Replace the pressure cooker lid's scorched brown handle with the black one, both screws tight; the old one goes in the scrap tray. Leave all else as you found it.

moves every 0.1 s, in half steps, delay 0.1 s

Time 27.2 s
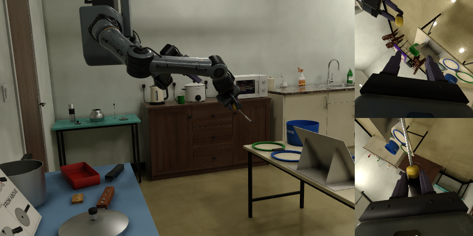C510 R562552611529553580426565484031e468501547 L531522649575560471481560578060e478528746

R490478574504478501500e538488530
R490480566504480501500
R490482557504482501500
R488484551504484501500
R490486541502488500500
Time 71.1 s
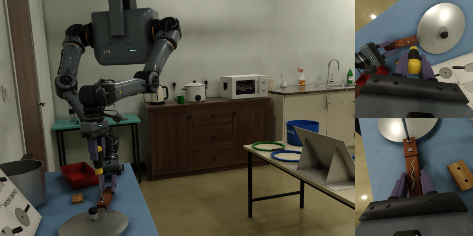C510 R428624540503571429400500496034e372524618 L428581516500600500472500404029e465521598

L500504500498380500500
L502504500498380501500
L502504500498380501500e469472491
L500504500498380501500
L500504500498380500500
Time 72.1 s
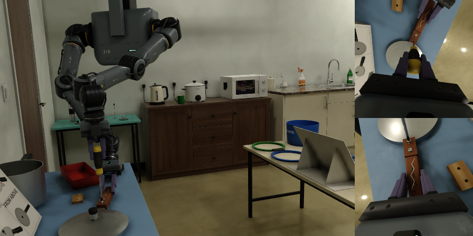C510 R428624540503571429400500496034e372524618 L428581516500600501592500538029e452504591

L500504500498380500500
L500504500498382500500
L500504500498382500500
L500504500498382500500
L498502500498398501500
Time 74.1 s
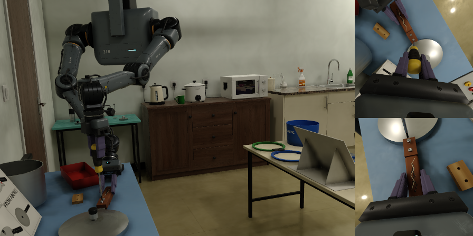C510 R428624540503571429400500496034e372524618 L428579516500600500570500428029e457513595

L500502500500616500500
L500502500500616502500
L500500500501618502500
L502500500500616500500
L500498500500616500500
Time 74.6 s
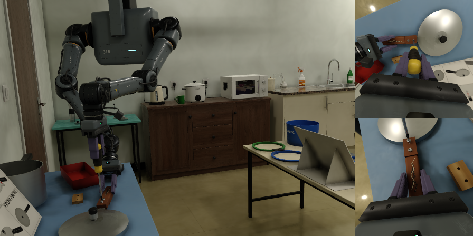C510 R428624540503571429400500496034e372524618 L428580516500600500466500406029e465521598

L500500500500616500500
L500500498500608502500
L500502500501568502500
L500504500
L498508500500502500500
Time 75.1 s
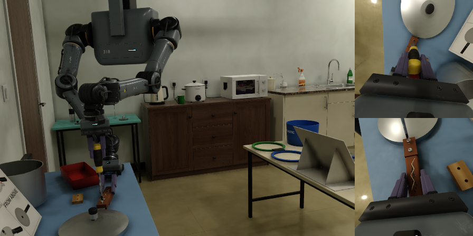C510 R428624540503571429400500496034e372524618 L428580516500600500403500474029e468522598

L500512500
L500510500
hold
hold
hold
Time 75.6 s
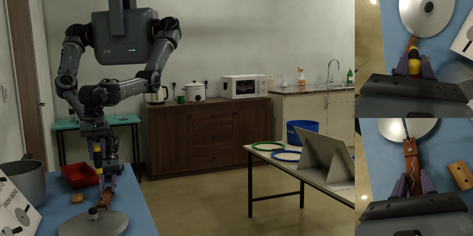C510 R428624540503571429400500496034e372524618 L428581516500600501403500475029e468521597

L500504502498454500500
L500504502498408500500
L500504500498390500500
L500504500500388500500e481494502
L500504500500390502500
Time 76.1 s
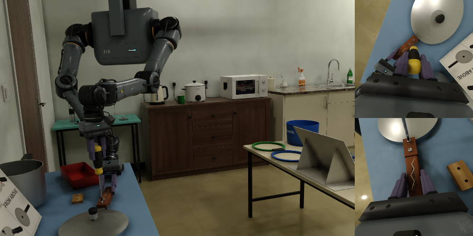C510 R428624540503571429400500496034e372524618 L428581516501600500430501429029e466522598

L500504500498390501500
L500504500498388501500
L500504498500388502500e471474491
L500504498498388501500
L500504500498390500500
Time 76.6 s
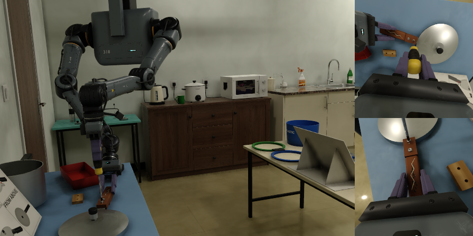C510 R428624540503571429400500496034e372524618 L428581516500600501536501407029e459515595

L500504500498390501500
L502504499498388501500
L500504498498388500500
L502504500498388501500
L502504500498390501500
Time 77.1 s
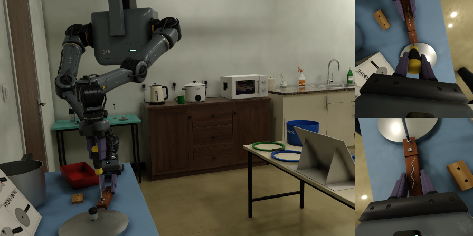C510 R428624540503571429400500496034e372524618 L428581516501600501597500474029e454507592

L502504500498390500500
L500504500498390500500
L500504500498390500500
L502504500498390500500
L502504500498390500500
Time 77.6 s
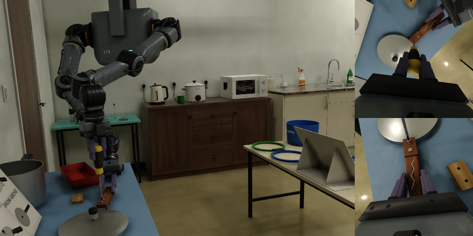C510 R428624540503571429400500496034e372524618 L428581516500600501564499577029e450499589

L500504500498390500500
L500504500498390500500
L500504500498390500500
L500504502498390500500
L500504500498390500500
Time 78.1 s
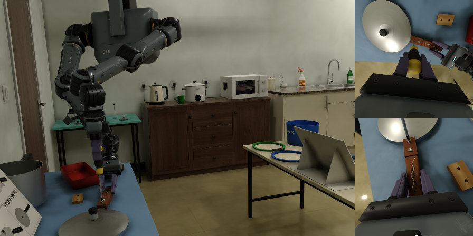C510 R428624540503571429400500496034e372524618 L428581516500600501476499597029e450495587

L500504500500398500500
L502504500500436500500
L502504500498476500500
hold
L500504500500500500500
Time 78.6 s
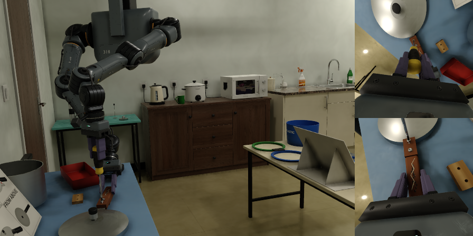C510 R428624540503571429400500496034e372524618 L428581517500600500419500558029e451493586

hold
hold
L502488500500546502500
L504472501500592502500
L502476500500608500500
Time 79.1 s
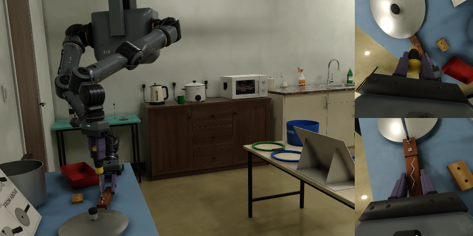C510 R428624540503571429400500496034e372524618 L428580517500600500428500569029e450494586

L500492502500610498500
L501500502500610500500
L501500502500608500500e501526515
L501500502500608500500
L499500504500610500500e511548521
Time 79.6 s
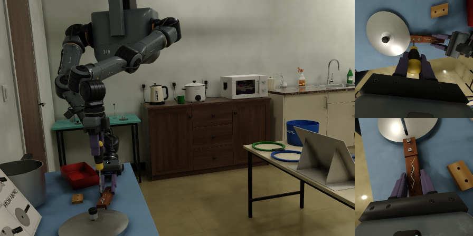C510 R428624540503571429400500496034e372524618 L428577517500600500532500595029e449499590

L500498502500610500500e528572527
L498502508500610500500
L498502508500610500500e532552520
L499500504500608500500
L501502506502608500500
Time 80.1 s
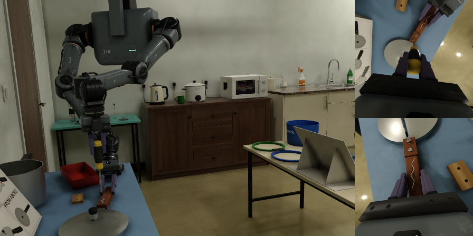C510 R428624540503571429400500496034e372524618 L428577518500600500596500529029e455512595

L499500506502608500500
L499500506500608500500
L499500504500608502500
L499500506500608502500
L499500506500606500500
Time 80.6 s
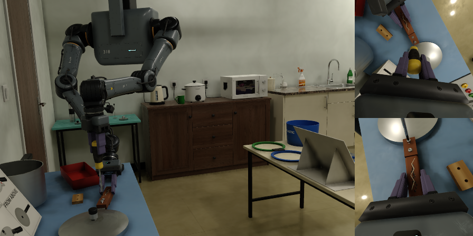C510 R428624540503571429400500496034e372524618 L428577520500600500573500432029e463521599

L498500508500608500500
L501500506500608500500
L501500504500608502500
L499500506501608502500
L500498508500608500500
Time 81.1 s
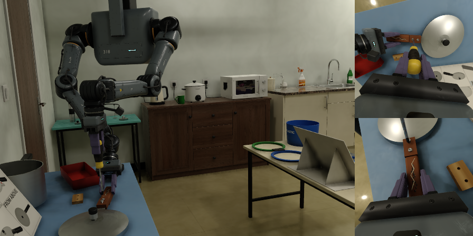C510 R428624540503571429400500496034e372524618 L427577522500600500479500402029e468526602

L501498506500608500500
L501502504500608500500
L500500502500600500500
L501500502500562500500
hold
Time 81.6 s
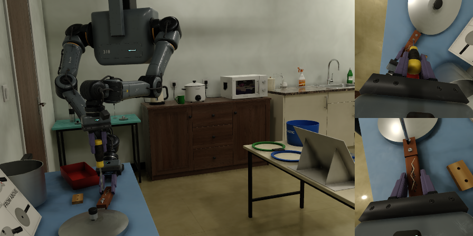C510 R428624540503571429400500496034e372524618 L428577523500600499406500467029e469527603

L500500500
hold
L500502500
L500514500
L500526500
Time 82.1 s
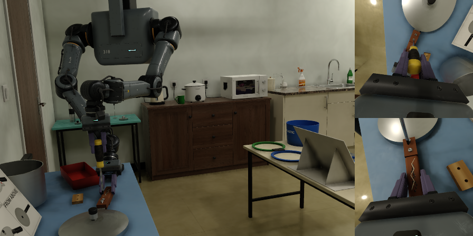C510 R428624540503571429400500496034e372524618 L428578523500600499403500475029e469527603

L500524500
L500516500
hold
L500504500
hold
hold
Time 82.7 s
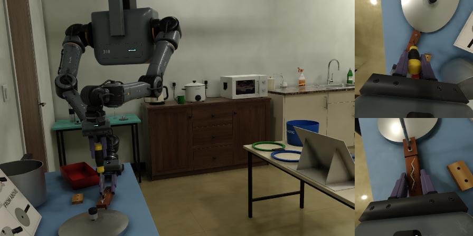C510 R428624540503571429400500496034e372524618 L427582523500600500403500475029e470527602

L500504500500450500500
L500506498500400502500
L500506498500384500500
L499504498498382500500
L500504500498382500500
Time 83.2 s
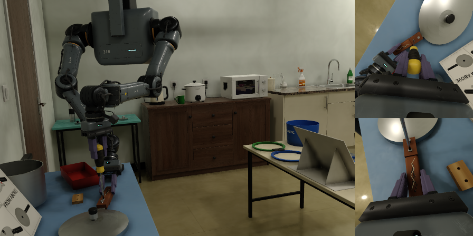C510 R428624540503571429400500496034e372524618 L427582523501600501442501419029e469527603

L500504498498380501500e485496503
L500504498498380501500
L500502498498382500500
L502502499498382501500
L502502499498380501500
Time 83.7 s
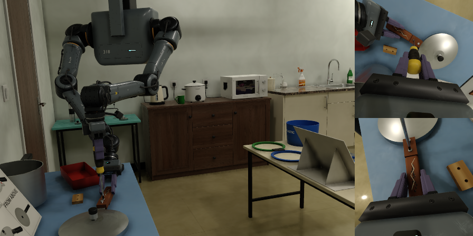C510 R428624540503571429400500496034e372524618 L428582522500600501548501412029e465525602

L500502498498380500500
L500502498498382500500e468470488
L502502500498382501500
L502502500498380501500
L500502500498382500500e473476493
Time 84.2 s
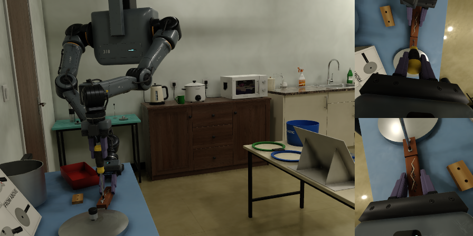C510 R428624540503571429400500496034e372524618 L428582523500600501600500506029e458518599

L500502500498382500500e486490499
L502502500498382501500e499504504
L500502500498382501500e501506504
L500502500498382500500e501504504
L498502500498382500500e499504504
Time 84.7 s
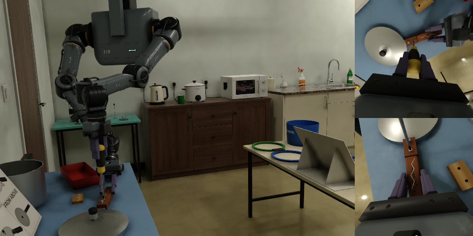C510 R428624540503571429400500496034e372524618 L428582523500600501538499592029e455515598

L500502500498382500500e501506504
L500500500498398500500e505508505
L500486498498482500500e519518505
L501474496498570500500e536528505
L500482498500610500500
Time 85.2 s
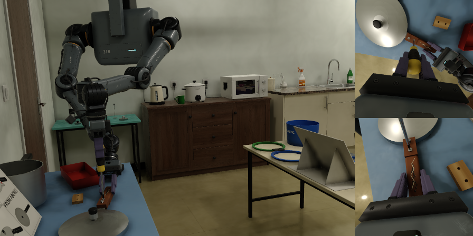C510 R428624540503571429400500496034e372524618 L428580523500600500479500598029e457517598

L502498500502618500500
L502506499502618500500
L500506498500616502500
L499502498500616502500
L499502498500618500500
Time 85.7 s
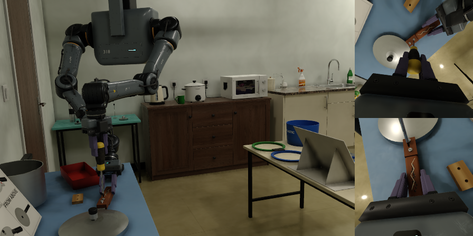C510 R428624540503571429400500496034e372524618 L428580522500600500579500562029e465524601

L499500498500616500500
L498502500500616500500
L498500500500618500500
L498500500502618500500
L498500501502616500500
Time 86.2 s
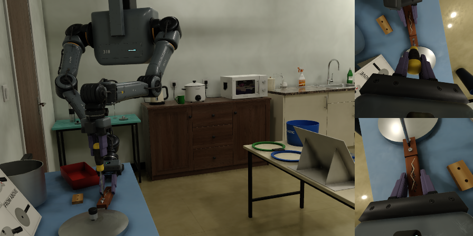C510 R428624540503571429400500496034e372524618 L428580522501600500589499455029e468527603

L498500501500616502500
L498500501500616502500
L500500502500616500500
L500498502500618500500
L500498500500616500500
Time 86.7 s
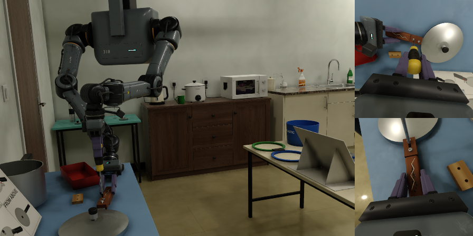C510 R428624540503571429400500496034e372524618 L427580523500600500499500400029e469526602

L500500500500616500500
L500500502502616500500
L501500502502616500500
L502500500500608500500
L502502500500568500500
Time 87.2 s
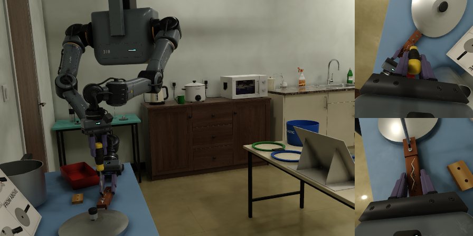C510 R428624540503571429400500496034e372524618 L427580523500600500406500466029e471520594

L500502500
L500510500
L500512500
L502508500
L500504500
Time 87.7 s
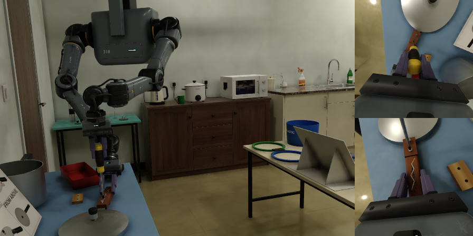C510 R428624540503571429400500496034e372524618 L428582523500600500403500475029e471519593

hold
hold
L500504500498450500500
L498504500498400500500
L498504500498382500500
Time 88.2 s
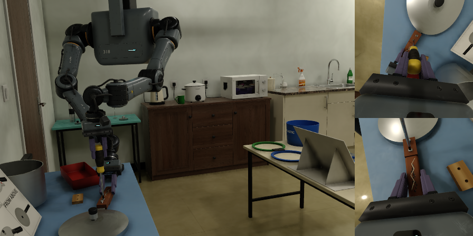C510 R428624540503571429400500496034e372524618 L427582523501600500418500442029e471522596

L500504498500382502500
L500504498500382502500
L500504498500380502500
L500504498498380501500
L500504500498380501500
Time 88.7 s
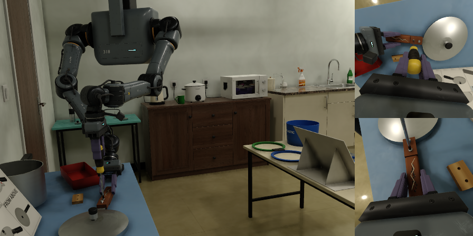C510 R428624540503571429400500496034e372524618 L428582522501600501505501400029e469525600

L500504500498380501500
L500504500498380501500
L500504500498380501500
L500504500498380500500
L500504500498380500500
